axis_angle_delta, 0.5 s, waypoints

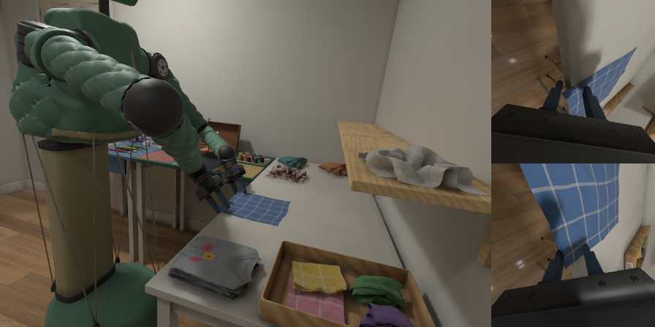R 586 9 787, 69 -8 -72, 71 -7 70, 36. L 584 218 781, 56 -41 -72, 70 -23 68, 38. Base. Camera 931 -849 1213, -29 92 -25, 94 32 8

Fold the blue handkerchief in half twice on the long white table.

right position: -0.8 0.1 1.5; rotation: 0.40 -0.91 0.11 0.7; gripper: 1.9
left position: -0.6 0.2 2.1; rotation: 0.19 -0.98 -0.01 0.9; gripper: 2.0
base: 0.0 0.0 0.0
